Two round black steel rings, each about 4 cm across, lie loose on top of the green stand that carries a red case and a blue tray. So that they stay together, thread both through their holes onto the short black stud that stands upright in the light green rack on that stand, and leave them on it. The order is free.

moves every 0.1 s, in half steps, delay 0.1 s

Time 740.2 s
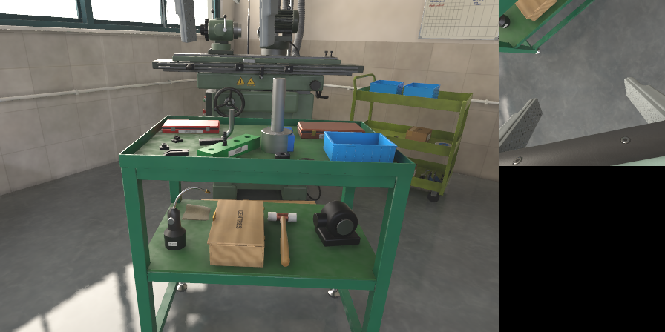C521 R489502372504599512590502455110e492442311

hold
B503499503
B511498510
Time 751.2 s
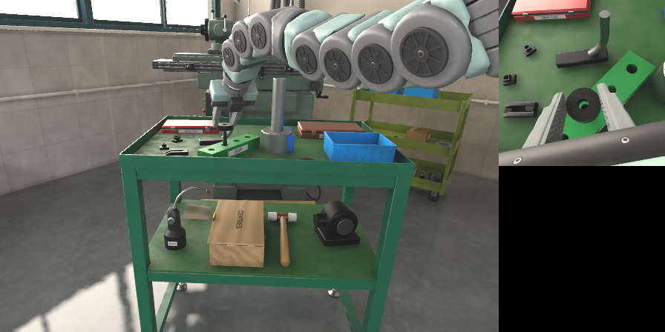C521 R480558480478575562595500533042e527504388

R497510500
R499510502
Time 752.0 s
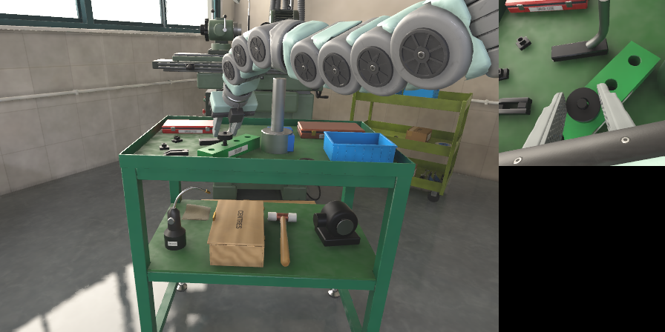C521 R480565480478575563595500533042e527506387

R497518500
R498514499
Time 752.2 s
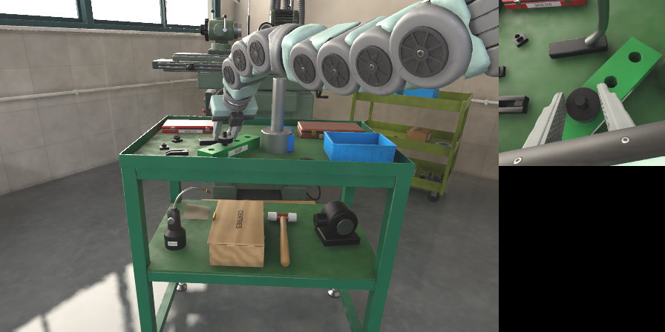C521 R480567480478575563595500533042e526507387

R500510500
hold
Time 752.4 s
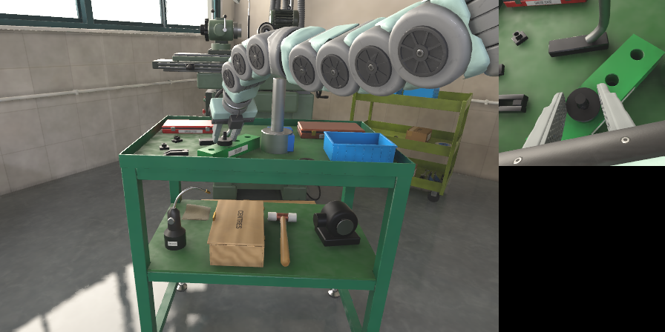C521 R480568480478575563594500533042e526508387

hold
R500502500500500500518
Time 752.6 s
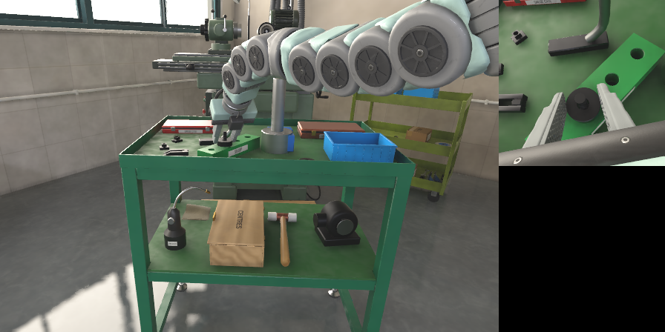C521 R480568480478575563595500533042e526508387

hold
hold
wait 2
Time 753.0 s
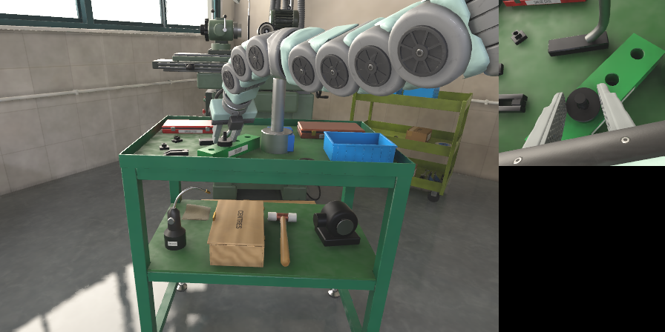C521 R480568480478575563594500533047e526508387

hold
hold
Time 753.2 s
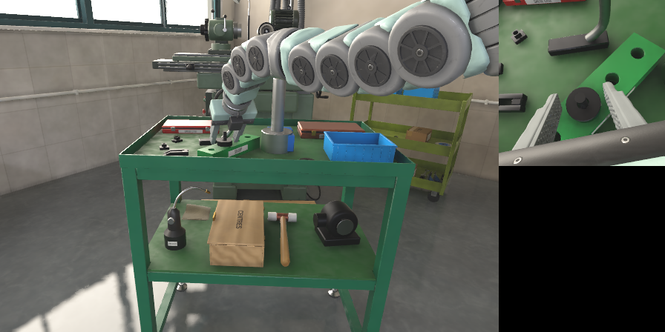C521 R480568480478575563594500533060e526508387

hold
R501498498
R504492495e504498495
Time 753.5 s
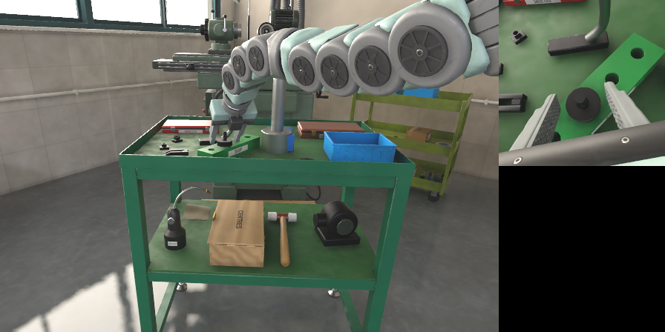C521 R480568480478575563594500533060e526508387

R505484491500502500500
R508468478500506500500
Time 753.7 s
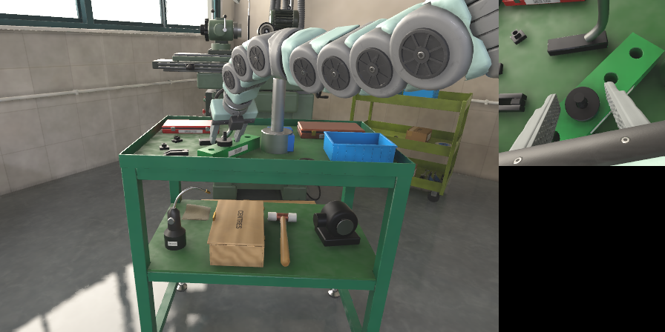C521 R481567479478575563595500533060e527508386

R521454471500510500500
R552462465498512499500
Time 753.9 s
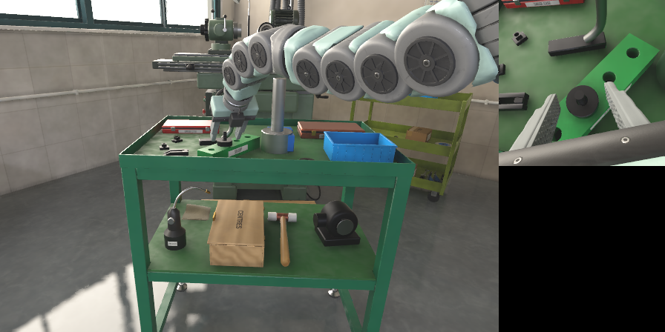C521 R482563476480575563595500530060e531509384

R582470469498516499500
R602488473497516500500
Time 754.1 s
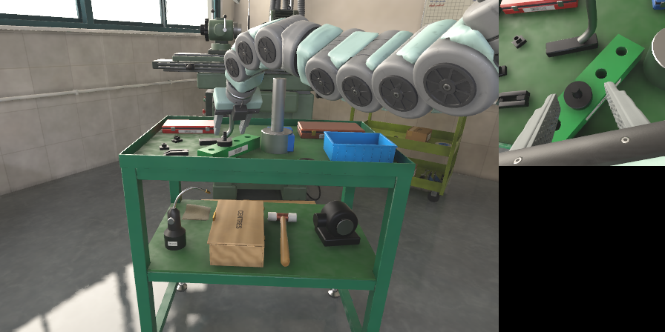C521 R488559473483575564597500525060e540511384

R610502479497516500500
R615514483496516499500
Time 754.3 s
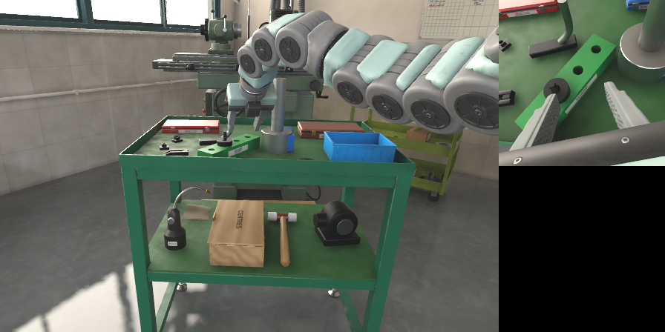C521 R499557470487575565598500519060e552514385

R612518483496516499500
R611524484496516499500
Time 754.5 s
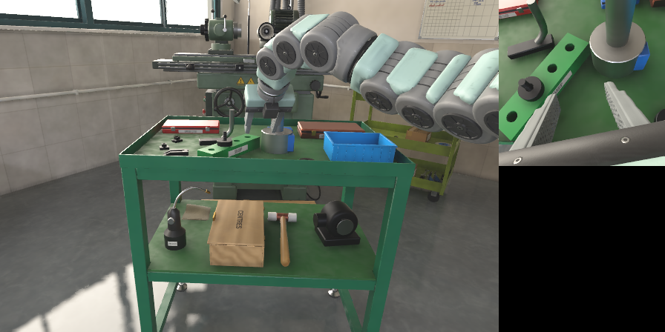C521 R511559468491575565599500514060e562515385

R607526486497516500500e583522493
R593520488497514500500e569520492
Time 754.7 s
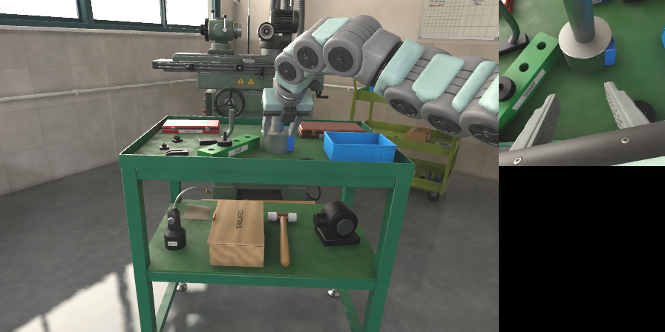C521 R523561466495576565600500508060e571518385

R573516490497510500500
R551514495497508500500
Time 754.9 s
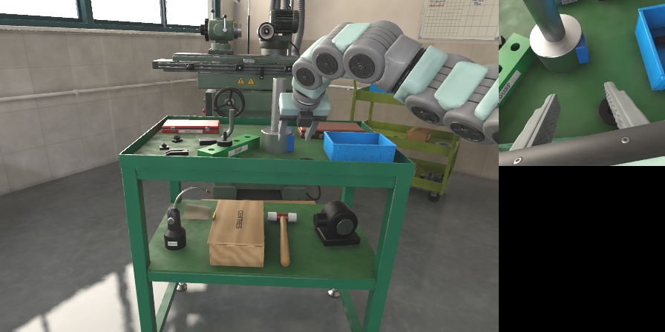C521 R532563464498576565600500504060e577519384

R531508497
R513502497500502500500
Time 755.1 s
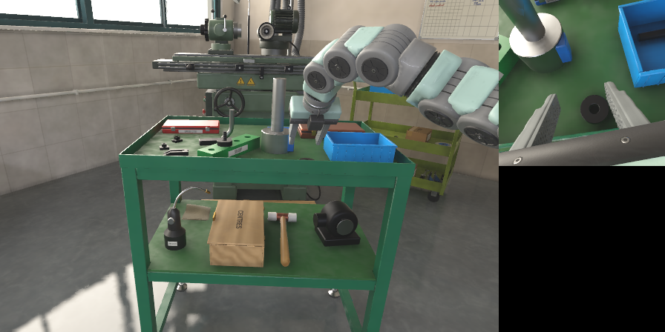C521 R536564464499576565600500501060e580520383

hold
hold
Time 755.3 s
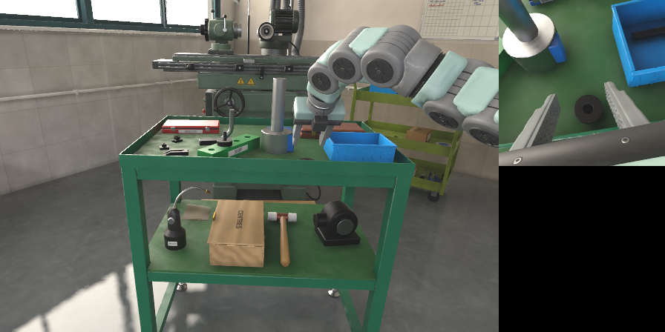C521 R537564463499576565600500501060e581520383

hold
R500508503
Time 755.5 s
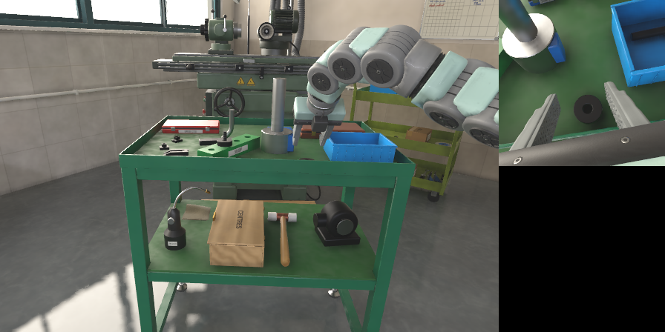C521 R537564464500576565600500501060e580520383

R500516503
R500528503
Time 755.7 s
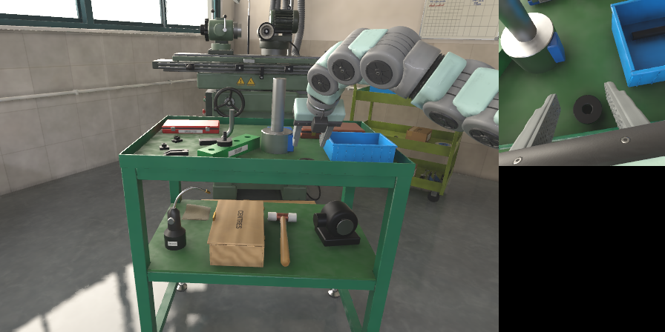C521 R538566464500576565600500500060e580520383

R499538504
R502544504
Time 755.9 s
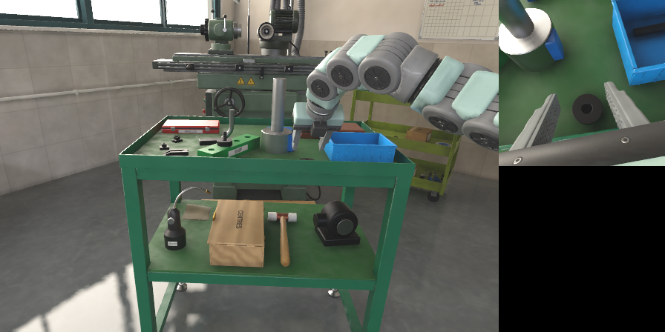C521 R537570465500576565600500501060e580522383

R503542503
R503532500
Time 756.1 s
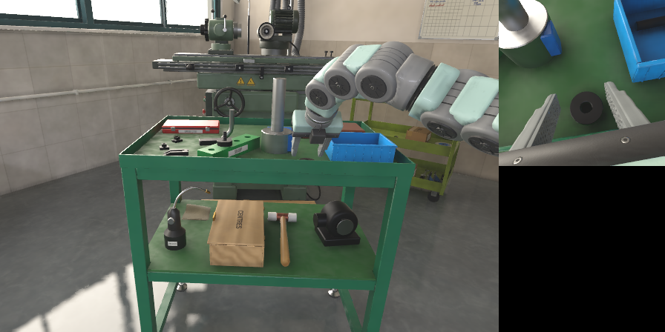C521 R537574465500576564600500500060e579525382

R501520498
R501510498
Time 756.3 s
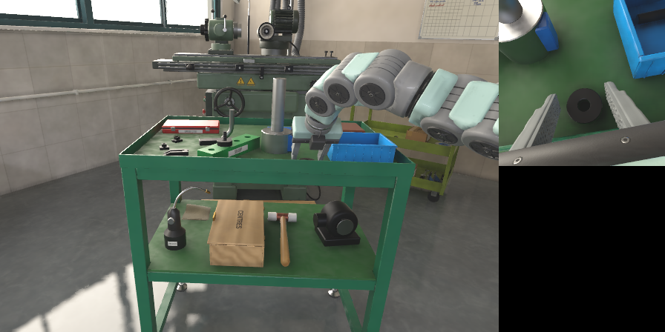C521 R537577465500576565600500501060e579526381

hold
hold
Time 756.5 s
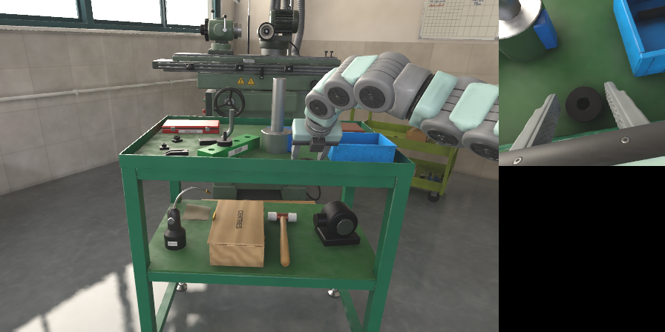C521 R538577465500576565600500501060e579526381

hold
R500500500500500500460
R500500500500500500460
R500500500500500500460
hold
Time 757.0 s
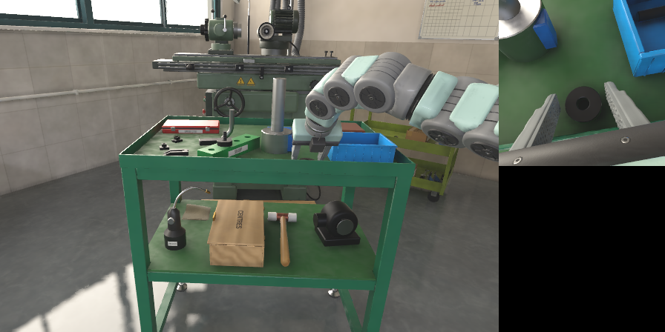C521 R538577465500576565600500501060e579526381

hold
R500500500500500500460
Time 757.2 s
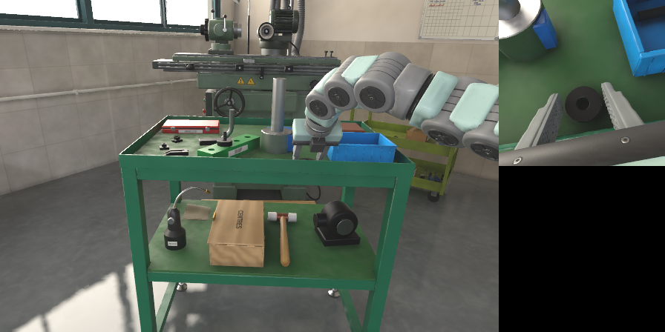C521 R538577465500576565600500501047e579526381

R500500500500500500490
R500500500500500500490
R500498500500500500490
R498490499
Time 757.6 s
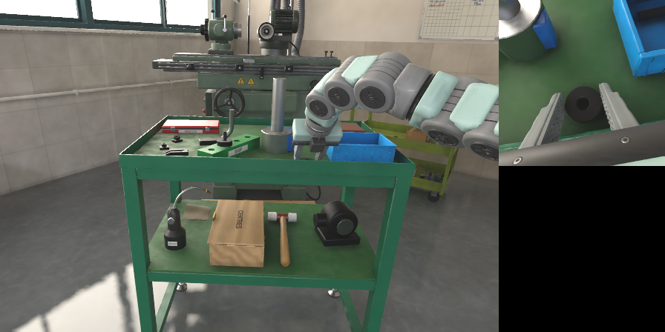C521 R538577465500576565600500501047e579526381

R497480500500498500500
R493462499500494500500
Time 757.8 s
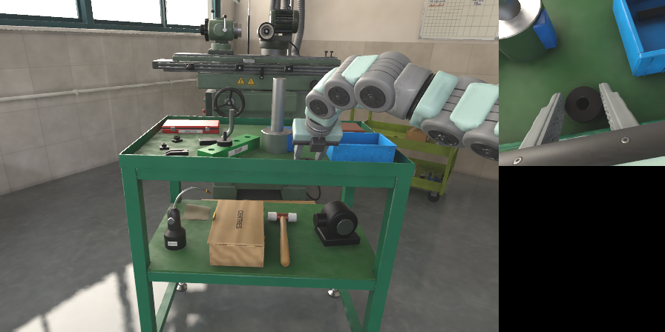C521 R537576465499576565600500501047e580525381

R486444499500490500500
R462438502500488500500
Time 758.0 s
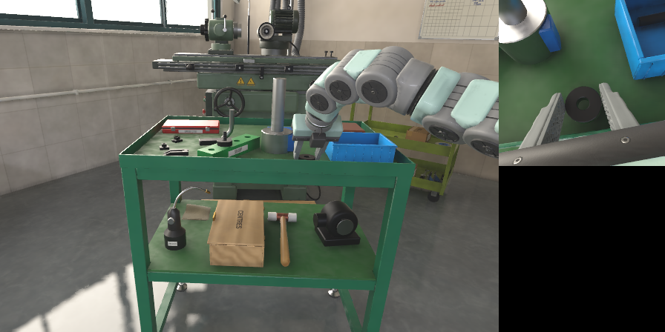C521 R536571464498576565600500504047e581522382

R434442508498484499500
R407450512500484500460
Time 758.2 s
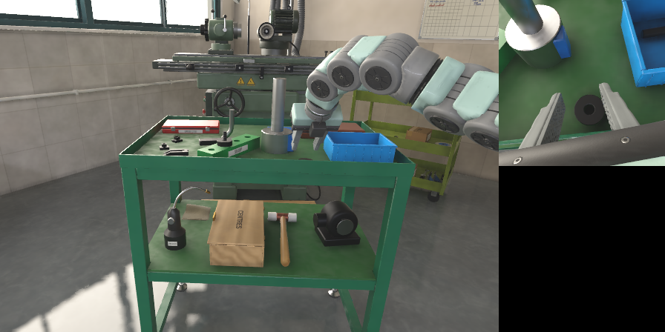C521 R532565465494576565600500509040e577519385

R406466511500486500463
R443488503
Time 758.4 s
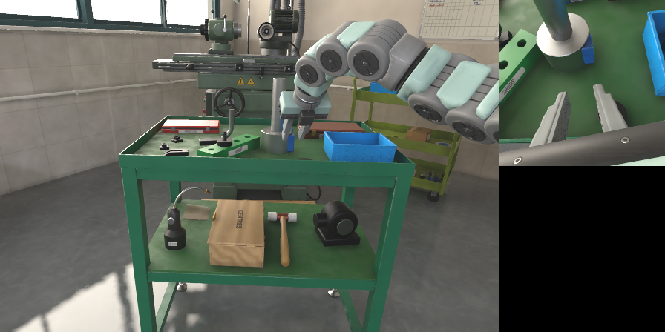C521 R522560466491576564599500515024e569516386

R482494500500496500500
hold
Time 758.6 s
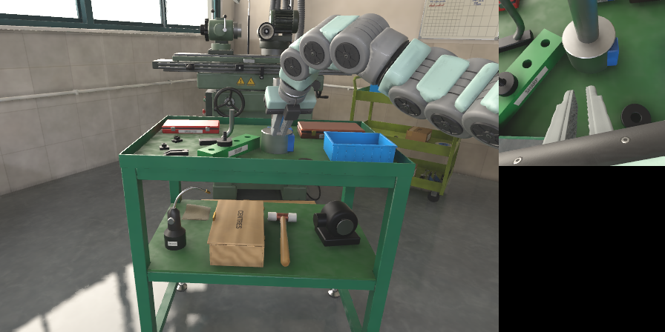C521 R516558467489576564599500517006e567516386

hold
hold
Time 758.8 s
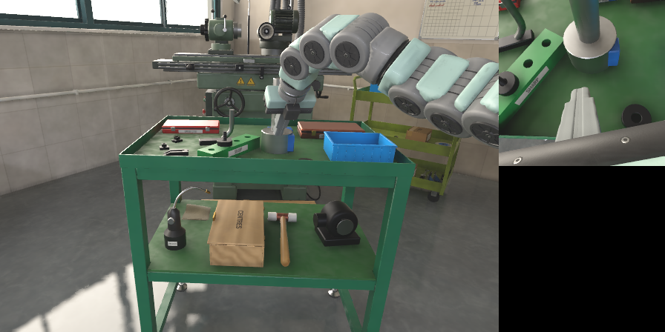C521 R517559467489577563598500517000e567516386

R506502499500502500540
R514504499500504500540
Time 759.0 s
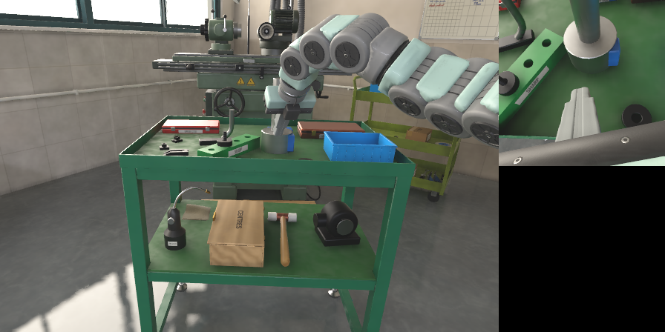C521 R517559466489577563598500517000e567516386

R527508496500506500540
R539512493500508500540
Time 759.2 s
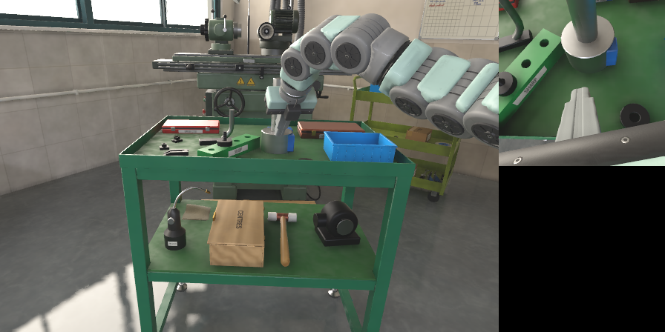C521 R519559466490577564599500516000e569517386

R552514490500512500540
R559518488500514500540
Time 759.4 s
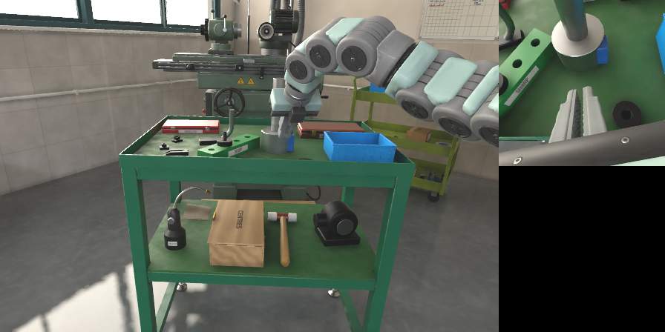C521 R524560465492576564599500512016e573518385

R556520489500514500540
R546516491500512500500
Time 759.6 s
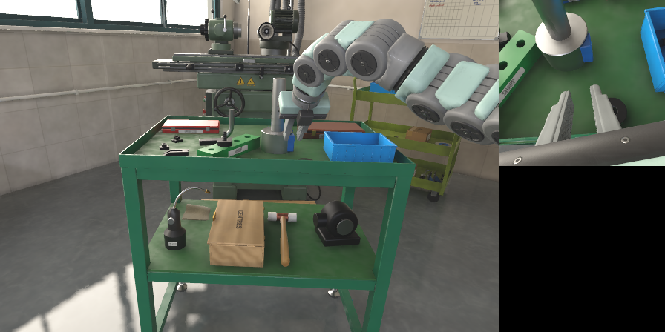C521 R530562464496576565600500507034e577519384

R528508494500508500500
R517504498
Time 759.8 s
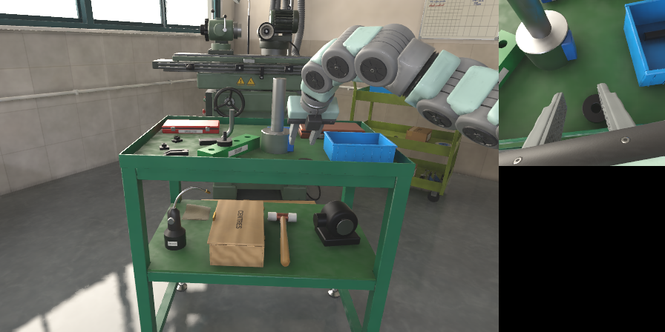C521 R534564463498576565600500503052e579520383

R507502501
hold
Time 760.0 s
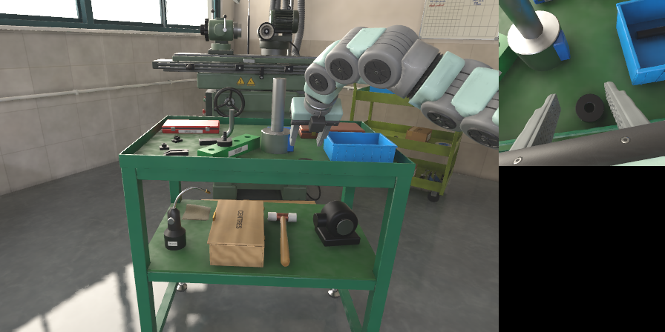C521 R536564463499576565600500502060e580520383

hold
hold
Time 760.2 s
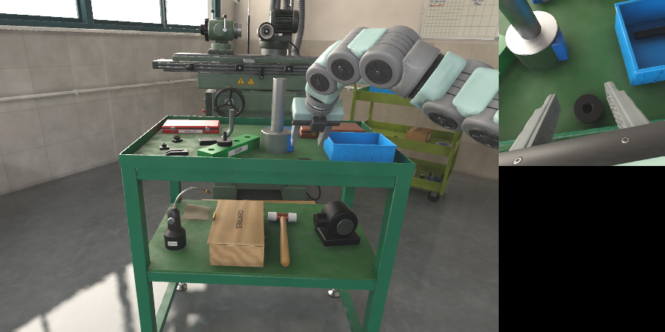C521 R536564463499576565600500502060e580520383

R500508500
R502516501
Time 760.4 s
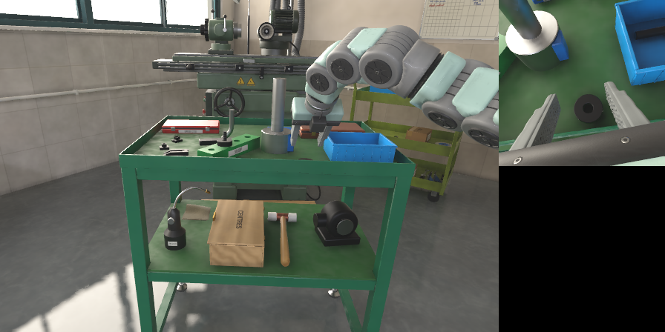C521 R536565463499576565600500502060e580520383

R502528504
R501538506500502500500
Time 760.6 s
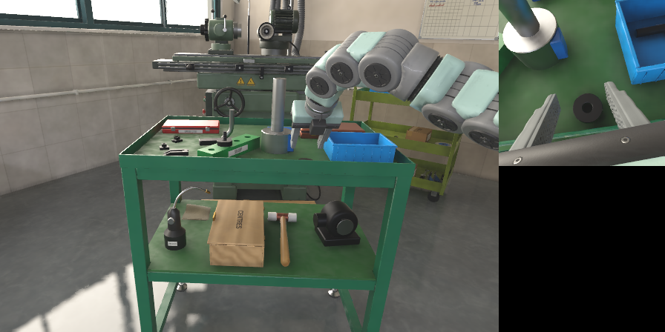C521 R536568464499576565600500502060e580521383

R500544503
R503542500500500500500
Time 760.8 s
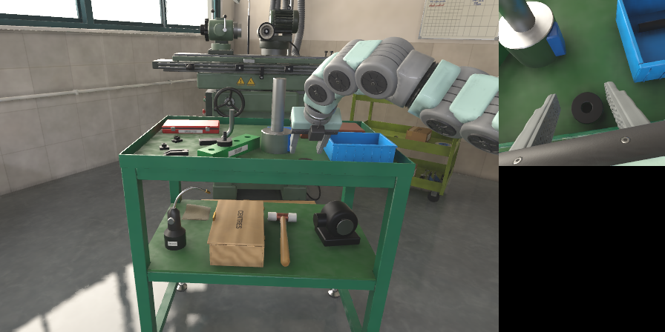C521 R536572464499576564600500501060e578524382

R503532500
R503520500
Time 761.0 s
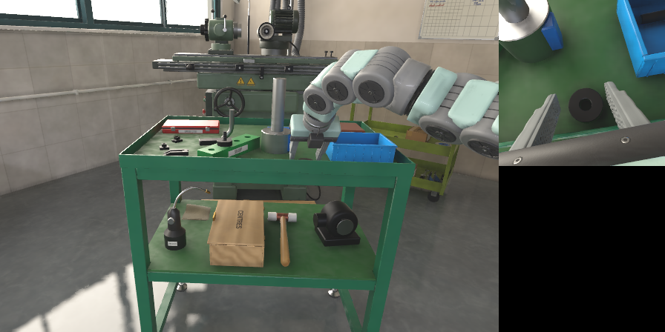C521 R536576464499576564600500501060e579526381

R500510500
hold
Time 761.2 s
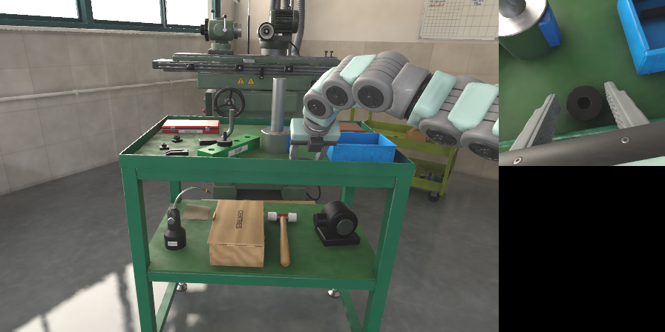C521 R536577464499576564600500501060e579526381

hold
hold
R500500500500500500460
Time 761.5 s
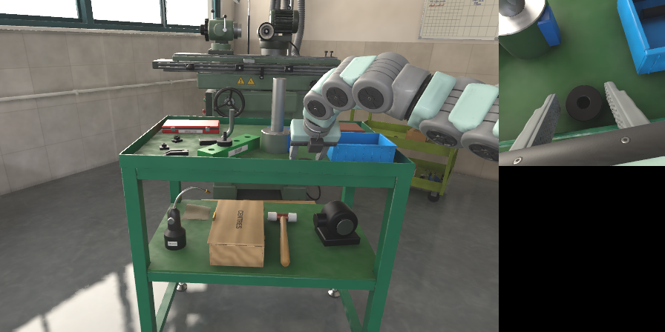C521 R536577464499576565600500501060e579526381

R500500500500500500460
R500500500500500500460
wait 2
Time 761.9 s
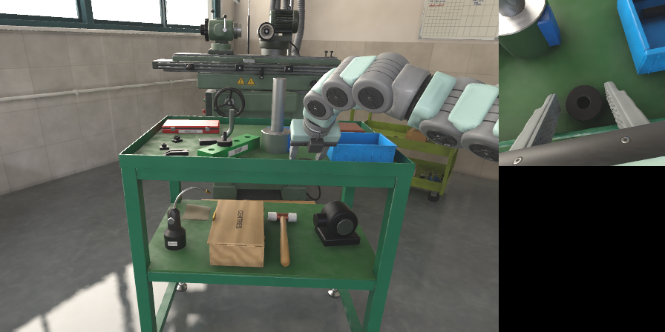C521 R536577464499576565600500501053e579526381

R500500500500500500460
R500500500500500500460
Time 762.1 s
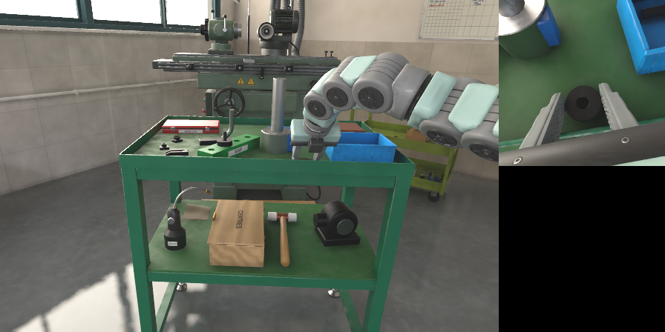C521 R536577464499576565600500501046e579526381

R500500500500500500490
R498496499500500500490
R498488499500498500490
R496470499500496500500
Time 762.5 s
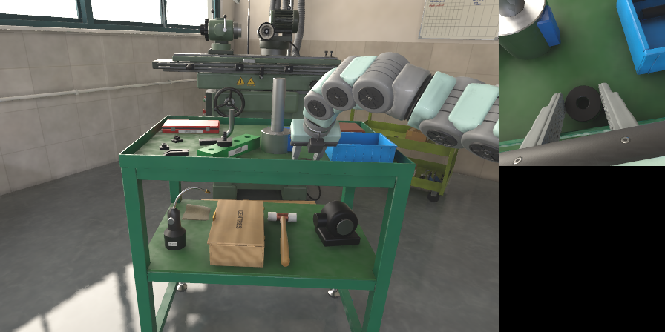C521 R536577464499576565600500502046e579526381

R493452499500492500500
R476440501500490500500
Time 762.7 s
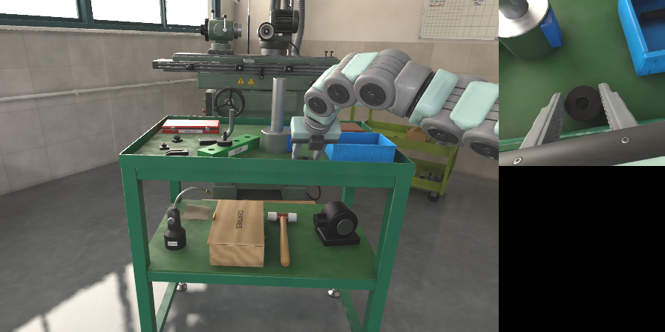C521 R536573464498576565600500504046e580523382

R451438504500486500500
R420444507500484500500
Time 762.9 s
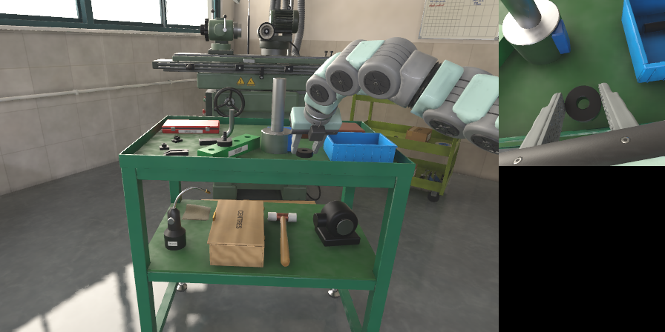C521 R533567464495576564600500508046e578520384

R402458510500484500500
R393474511500486500500
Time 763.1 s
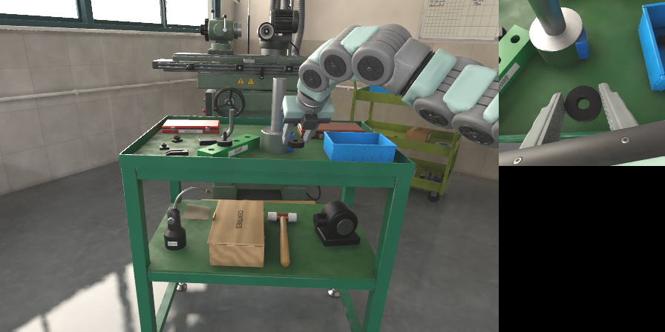C521 R523561465491576564599500514046e570517386

R392480512500486500500
R392480512502484501500
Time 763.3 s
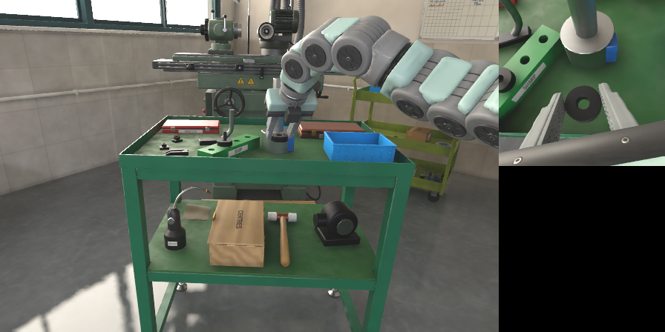C521 R512559466488577563598500519046e560515386

R395482512503484500500
R407488507503486500500
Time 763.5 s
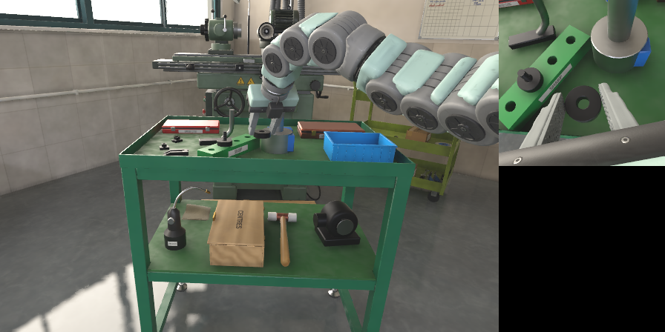C521 R500557468484577562597500525046e550513386

R421490502502490501500
R443492503502492501500
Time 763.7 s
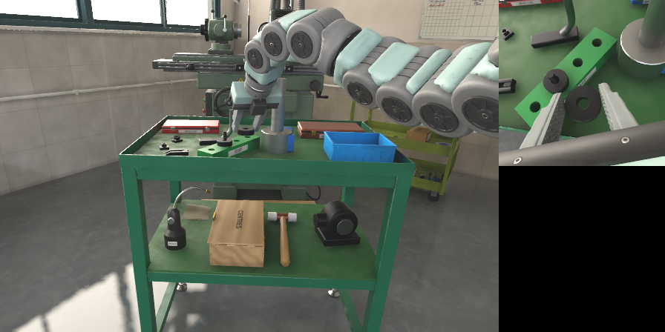C521 R490556468481577561595500530046e542511386

R465496502
R482496500503498500500
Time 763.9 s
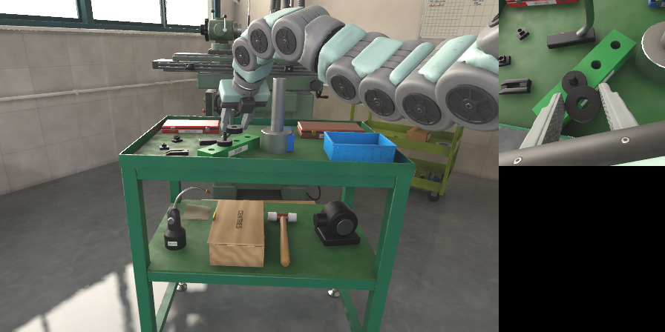C521 R485556468479577560595500532046e538510385

hold
R500500500
